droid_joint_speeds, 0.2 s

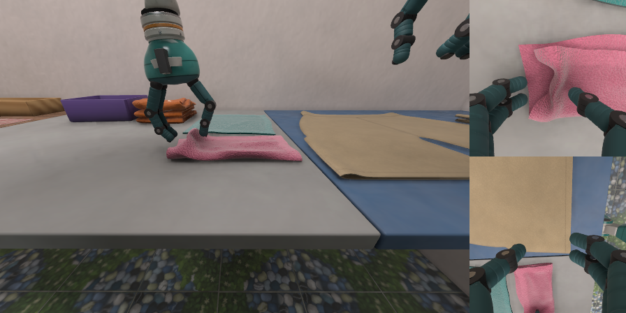R joints 112 87 -63 117 109 -98 -121, 439 -259 171, 0 0 -100, -100 0 0, 52, tips 0 -35 146, 12 34 147, -12 34 147. L joints 107 58 -72 106 -88 84 -17, 493 98 40, 0 -9 -100, 2 -100 9, 49, tips 0 33 145, 12 -32 146, -12 -32 146. Torso joints 377. Base. Head 0 26. Camera 186 0 131, 90 0 -43, 0 -100 0

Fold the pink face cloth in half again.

[0.00, 0.00, 0.00, 0.00, 0.00, 0.00, 0.00, 0.59, 0.000, 0.000, 0.000, 0.000, 0.000, 0.000, 0.000, 0.000, 0.000, 0.00, 0.04, 0.03, 0.01, 0.05, 0.00, -0.04, 0.61, 0.000, 0.000, 0.000, 0.000, 0.000, 0.000, 0.000, 0.000, 0.000, 0.000, 0.000, 0.000, 0.00, 0.00, 0.00]
